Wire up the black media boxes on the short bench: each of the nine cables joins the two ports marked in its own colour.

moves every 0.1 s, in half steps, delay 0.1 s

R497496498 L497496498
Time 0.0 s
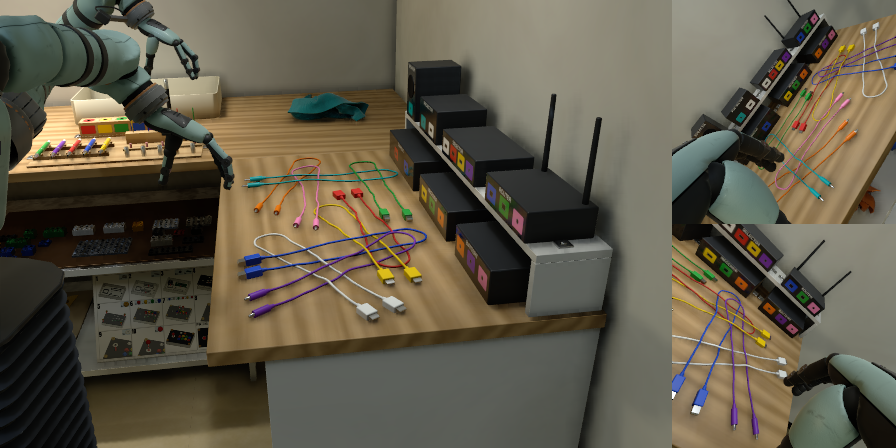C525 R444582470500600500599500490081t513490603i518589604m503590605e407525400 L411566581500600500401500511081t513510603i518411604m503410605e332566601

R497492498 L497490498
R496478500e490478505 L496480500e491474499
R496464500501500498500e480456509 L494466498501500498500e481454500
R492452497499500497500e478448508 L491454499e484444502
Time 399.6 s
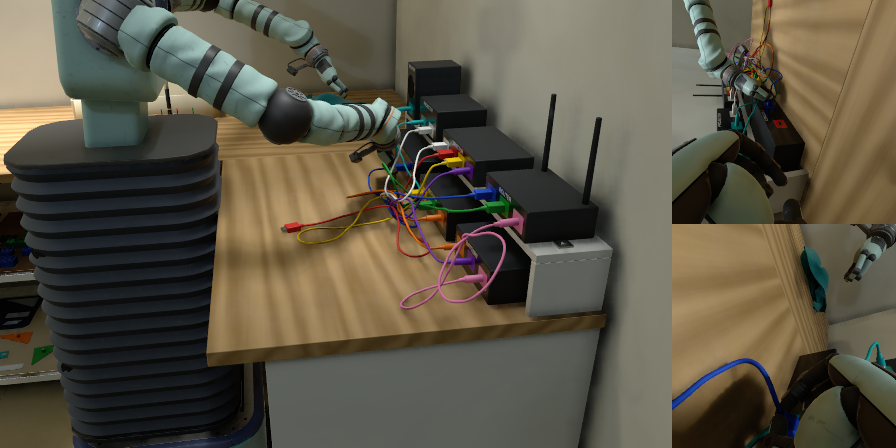C525 R530625589539591515486490598000t516532589i516543590m506538553e476568504 L503602672560579514478500598008t514475590i515446592m506463562e410536704

R525496497
hold
hold
R525494495500502500500
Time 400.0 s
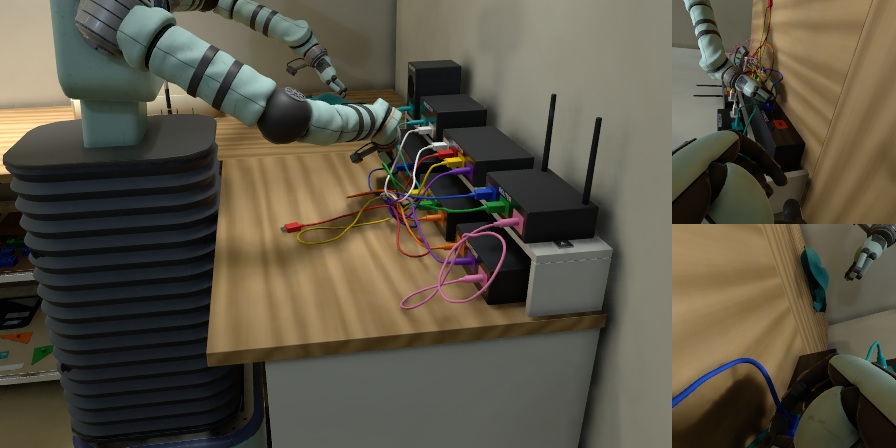C525 R530626589539591515486489598000t516532589i517543590m506538553e476569505 L503601672560579514478500598008t514475590i515446592m506463562e410537704

hold
hold
R517494496
R509494497
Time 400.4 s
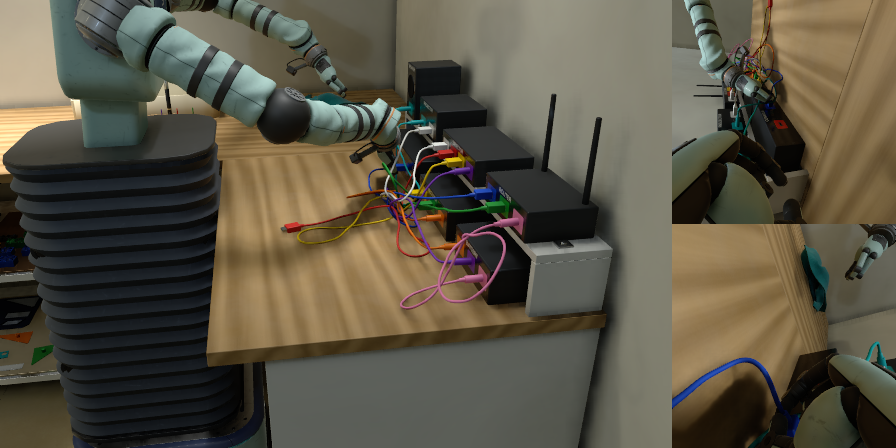C525 R530626589539591515486490598000t516532589i517543590m506538553e476569505 L503601672560579514478500598008t514475590i515446592m506463562e410536704

R502492497
R497492498
R497492498
hold
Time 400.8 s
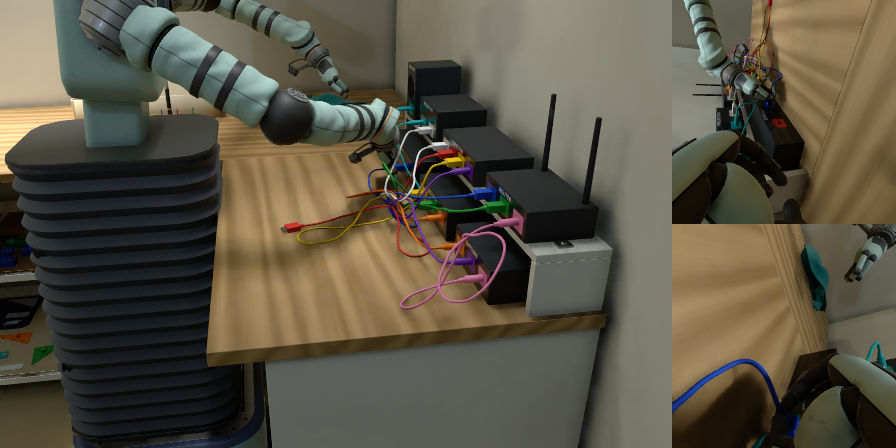C525 R530626589539591515487490599000t516532589i516543590m506538553e476568503 L504602672560579514478500598008t514475590i515446592m506463562e410536704

hold
hold
hold
Rt500509495i501493495m500499502
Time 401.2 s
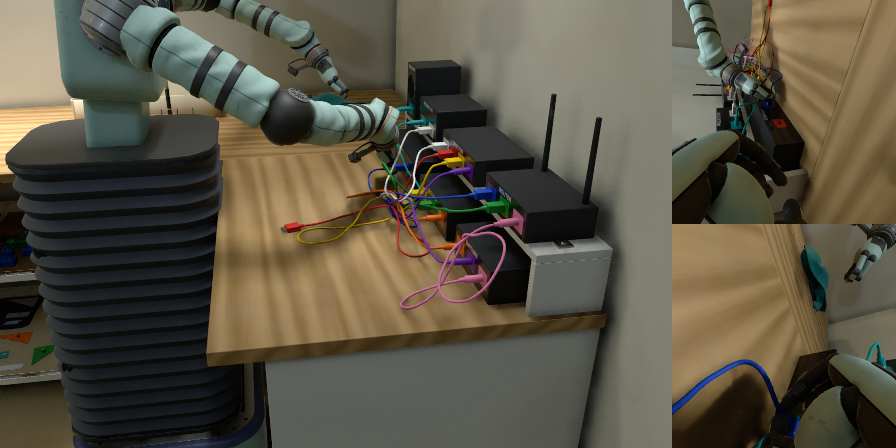C525 R529626589539591515486490599000t515532590i516543591m506538553e476568503 L504602672560579514478500598008t514475590i515446592m506463562e410536704

Rt500500499i500503499m500500505
Rt499494501i498509501m500499508
Rt499493501i497510501m500499507
Rt499493501i498508501m499499505
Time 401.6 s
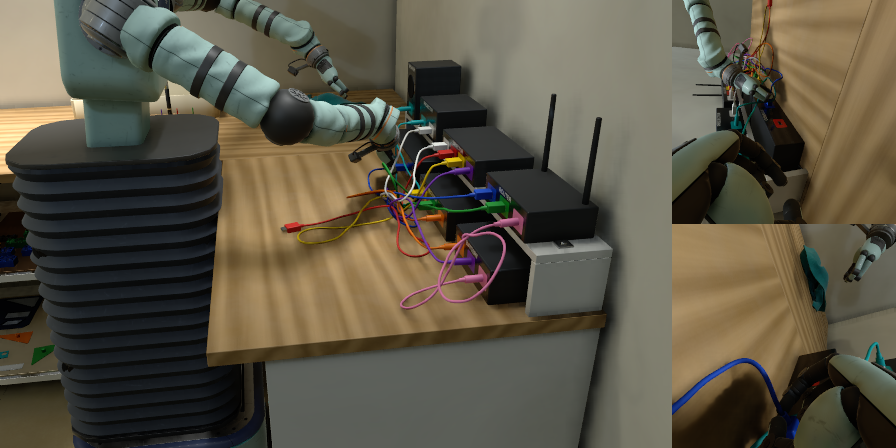C525 R530625589539591515486489599002t515529590i516549591m506537559e476568503 L504602672560579514478500598008t514475590i515446592m506463562e410536704

Rt499496500i499503500
Rt500499500m500500501
Rt500501500
hold
R495492497
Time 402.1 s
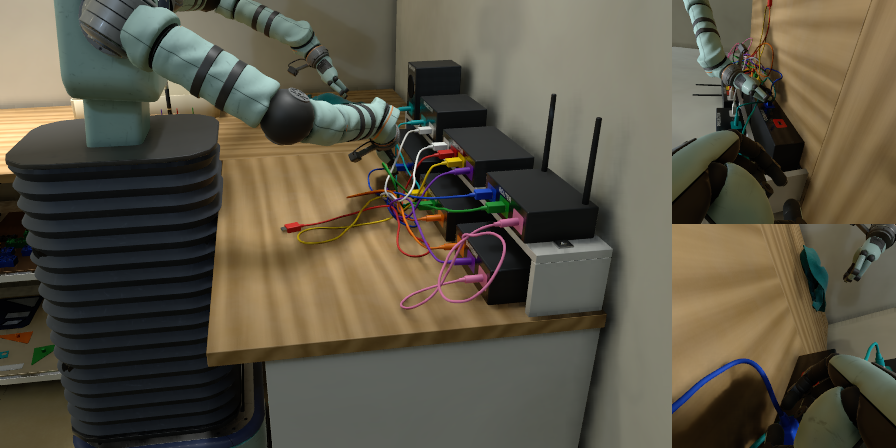C525 R530625589539591515486489599008t515524590i515554592m505536562e476568503 L504602672560579514478500598008t514475590i515446592m506463562e410536704

R474472495
R450448492
R431430489
R419418489
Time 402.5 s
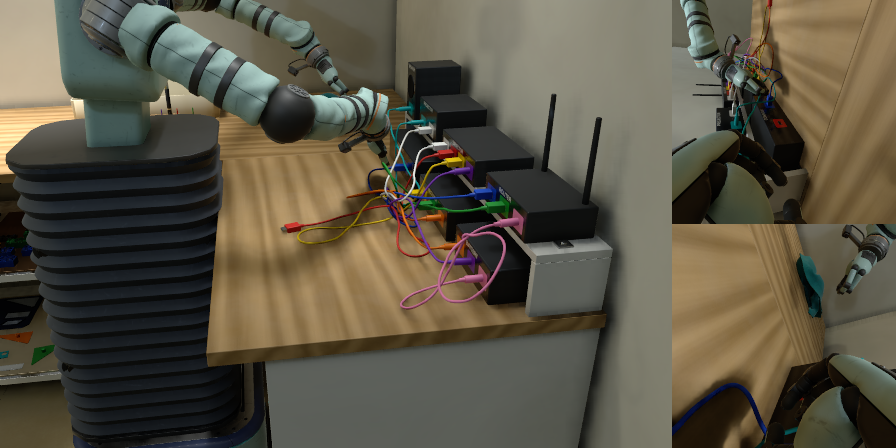C525 R523618588539591515487490599008t515525590i515554592m505536562e477565497 L504602672560579514478500598008t514475590i515446592m506463562e410536704

R417412485
R429412478
R467422455
R511434431
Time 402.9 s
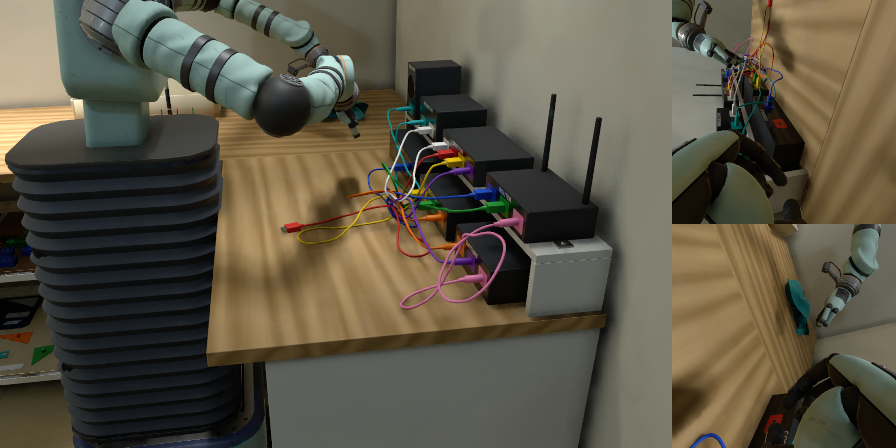C525 R507599584540591515487490599008t515525590i515554592m505536562e476559485 L504602672560579514478500598008t514475590i515446592m506463562e410536704

R546452420
R570470417
R582478417
R583480418
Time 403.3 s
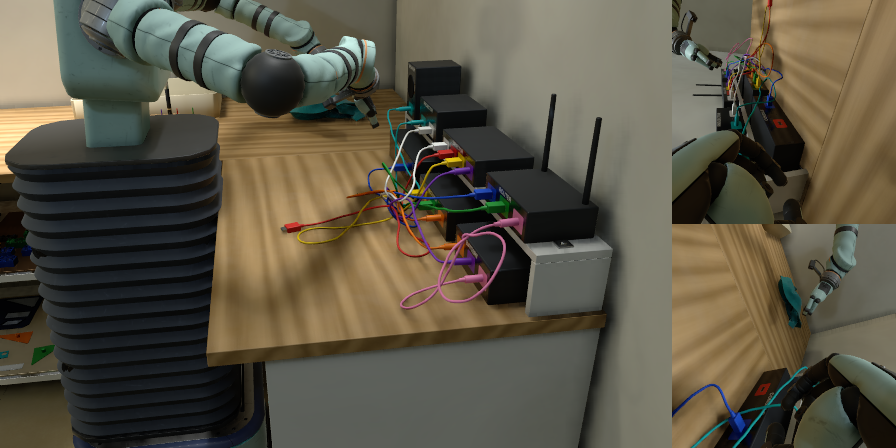C525 R519591567539591515486489598008t515525590i515554592m505536562e474548474 L504602672560579514478500598008t514475590i515446592m506463562e410536704

R583480418
R580482420
R572488425
R564498434
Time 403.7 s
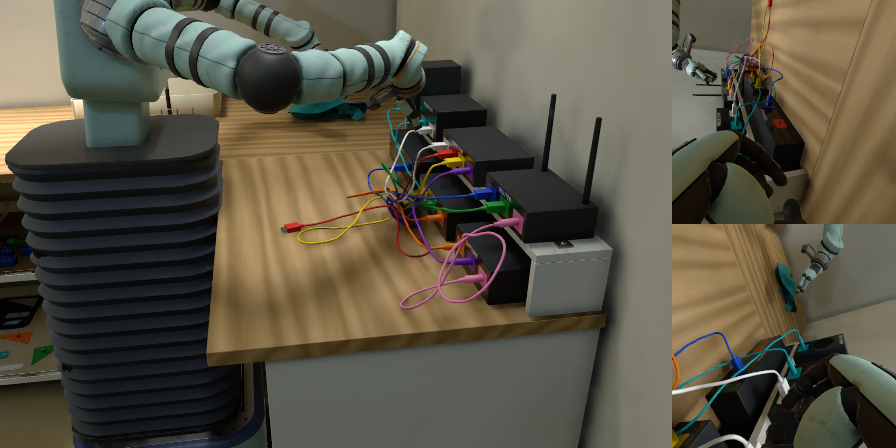C525 R538587549539591515486489598008t515525590i515554592m505536562e473546471 L504602672560579514478500598008t514475590i515446592m506463562e410536704

R540514457
R516526482
R503518495
R498506499
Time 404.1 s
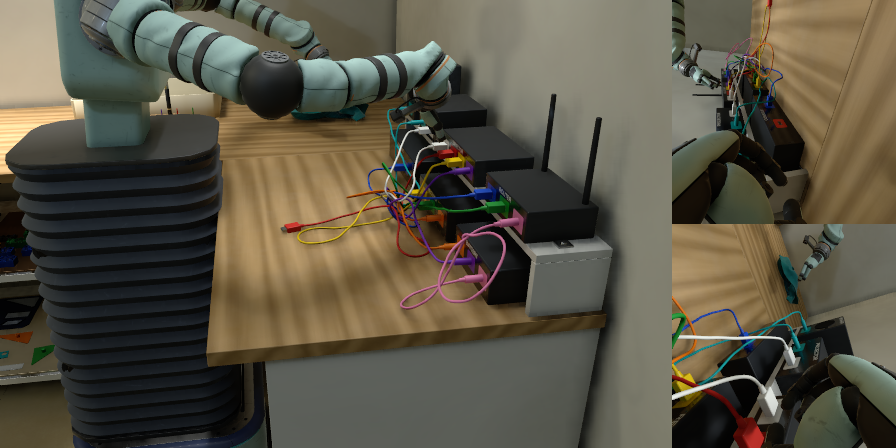C525 R546591542539591515486489598008t515525590i515554592m505536562e474548473 L504602672560579514478500598008t514475590i515446592m506463562e410536704

hold
hold
hold
hold
R496514500
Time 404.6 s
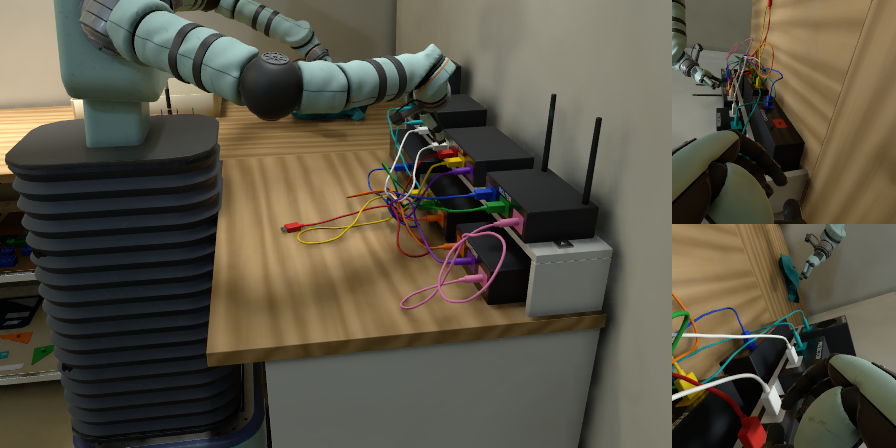C525 R546592542539591515486489599008t515525590i515554592m505536562e474549473 L504602672560579514478500598008t514475590i515446592m506463562e410536704

R493530500
R496532500
R498528499
R498520499
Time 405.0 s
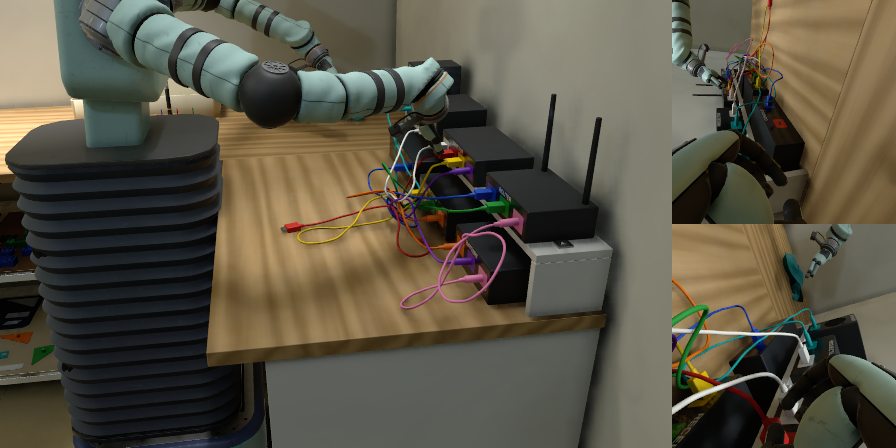C525 R546598542539591515486489599008t515525590i515554592m505536562e473552474 L504602672560579514478500598008t514475590i515446592m506463562e410536704

R498514499
R498506499
R498500499
hold
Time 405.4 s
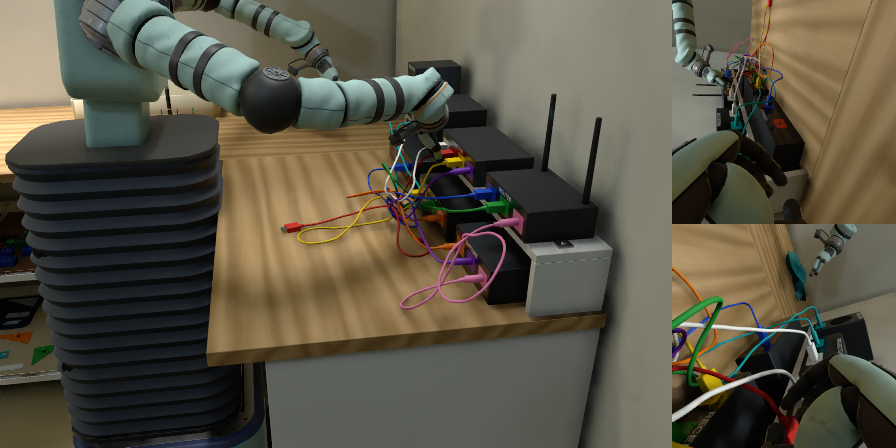C525 R546601542539591515486489599008t515525590i515554592m505536562e473554475 L504602672560579514478500598008t514475590i515446592m506463562e410536704

hold
Rt500502500i500497500
Rt500504500i501495500
hold
Ri501495500
Ri500495500
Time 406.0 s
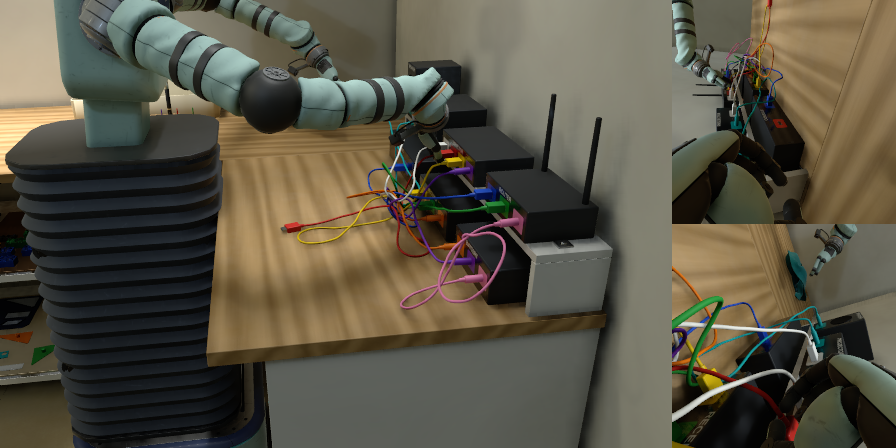C525 R546601542539591515486489599002t515528590i515550592m505536562e473554475 L504602672560579514478500598008t514475590i515446592m506463562e410536704

Rt500502500i500495500
Rt500503500i501495500
Rt500504500i500501500
Rt500502499i500497498
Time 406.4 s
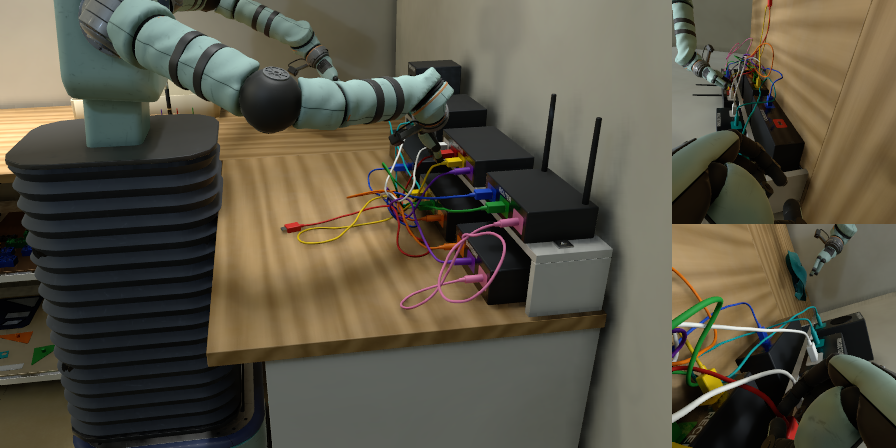C525 R546601542539591515486489599000t515530591i516545592m505536562e473554475 L504602672560579514478500598008t514475590i515446592m506463562e410536704

Rt501508496i502491495m500500498
Rt502512492i503486491m500500497
Rt502513492i502486491
Rm500500497
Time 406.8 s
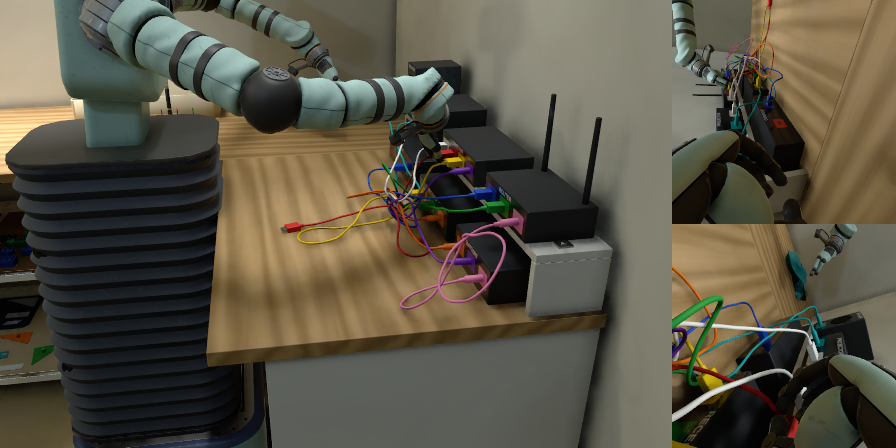C525 R546601542539591515486490599000t515531590i517544591m505536560e473554475 L504602672560579514478500598008t514475590i515446592m506463562e410536704

R501496498
R506496499m500500497
R510496499
R513496499m500500497
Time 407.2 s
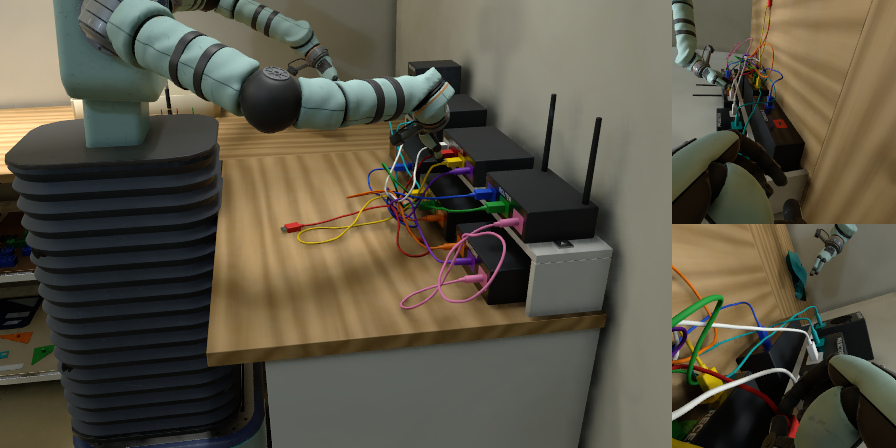C525 R546601542539591515486490598000t515531590i516544591m506537557e473554476 L504602672560579514478500598008t514475590i515446592m506463562e410536704

R516498498
R517498499
Rm500501498
R511498498
